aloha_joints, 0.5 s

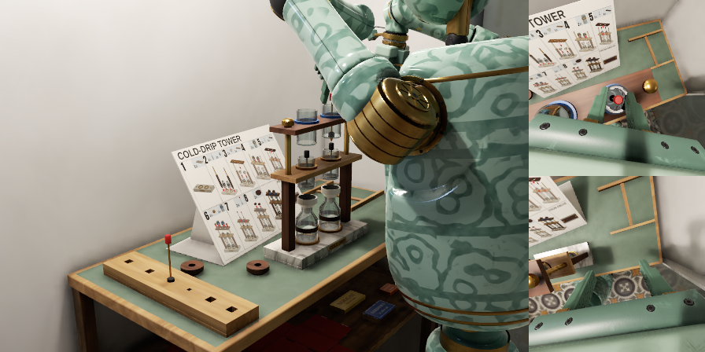R joints 130 76 -96 105 145 -129 76, 443 -424 379, 18 0 -98, -1 -100 0, 71. L joints 139 -9 -105 85 124 -70 84, 454 -173 380, 44 -27 -86, -51 -86 1, 28. Torso joints 301. Base. Camera -297 960 564, 63 -73 -27, -76 -65 -2
[2.421, -0.163, -1.825, 1.488, 2.158, -1.219, 1.461, 0.26, 2.270, 1.326, -1.674, 1.832, 2.535, -2.250, 1.335, 0.65, 0.301, 0.000, 0.000, 0.000]

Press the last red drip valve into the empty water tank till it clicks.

[2.486, -0.114, -1.778, 1.438, 2.279, -1.306, 1.385, 0.26, 2.268, 1.324, -1.675, 1.832, 2.534, -2.248, 1.335, 0.65, 0.301, 0.000, 0.000, 0.000]
